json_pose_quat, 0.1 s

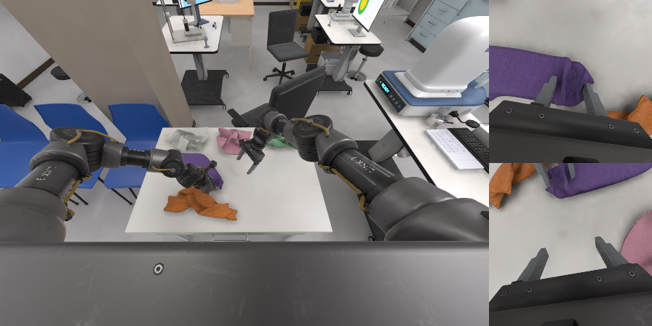R 552 1 850, -28 45 -85, 85 53 0, 88. L 463 150 818, 27 -27 -92, -85 -52 -9, 49. Base. Camera 118 0 1553, 53 0 -85, 0 -100 0
{"right": {"position": [0.552, 0.001, 0.850], "rotation": [0.239, -0.466, -0.841, -0.134], "gripper": 0.088}, "left": {"position": [0.463, 0.150, 0.818], "rotation": [0.052, 0.853, -0.485, 0.187], "gripper": 0.049}, "base": [0.000, 0.000, 0.000]}

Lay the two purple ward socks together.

{"left": {"position": [0.469, 0.153, 0.817], "rotation": [0.043, 0.851, -0.487, 0.191], "gripper": 0.045}}
